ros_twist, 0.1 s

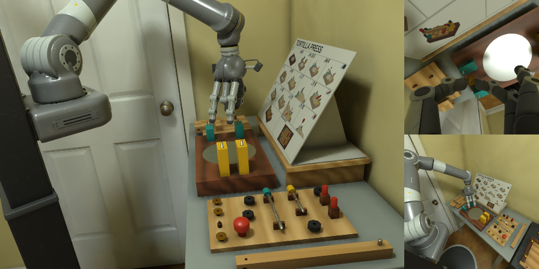R 543 -150 149, -1 -1 -100, -90 -43 1, 14, tips 0 -21 158, 30 100 174, 0 16 160, -30 101 173. Base. Camera -100 -926 461, 51 78 -36, 81 -58 -11

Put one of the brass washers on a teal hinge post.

twist: {linear: {x: 0.030, y: 0.027, z: -0.074}, angular: {x: 0.00, y: 0.03, z: -0.01}}
gripper: {position: 0.000}
thumb: {thumb_x: 0.000, thumb_y: 0.000, thumb_z: 0.000}
index: {index_x: 0.000, index_y: 0.000, index_z: 0.000}
middle: {middle_x: 0.000, middle_y: 0.000, middle_z: 0.000}
ring: {ring_x: 0.000, ring_y: 0.000, ring_z: 0.000}
cmd_vel: {linear: {x: 0.000, y: 0.000}, angular: {z: 0.00}}
